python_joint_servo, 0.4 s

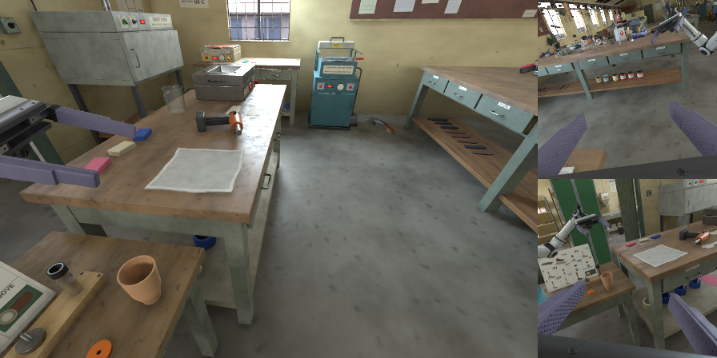R joints -6 56 55 113 -48 94 -19, 333 -329 431, 39 88 -29, 83 -46 -30, 128. L joints 42 63 -7 88 -47 90 -58, 458 281 433, 17 -94 -30, -98 -16 -8, 128. Torso joints 336. Base. Head 4 35. Camera 158 6 602, 82 6 -58, 7 -100 0
right.servo_j([-0.109, 0.969, 0.956, 1.976, -0.837, 1.643, -0.332])
right.gripper.move(0.128)
left.servo_j([0.736, 1.094, -0.127, 1.542, -0.826, 1.570, -1.009])
left.gripper.move(0.128)
torso.move(0.336)
base.move(0.000, 0.000, 0.000)
head.move(0.070, 0.613)

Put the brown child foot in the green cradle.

right.servo_j([-0.109, 0.969, 0.954, 1.978, -0.837, 1.641, -0.332])
left.servo_j([0.733, 1.096, -0.125, 1.540, -0.824, 1.570, -1.011])
base.move(0.000, 0.000, 0.077)
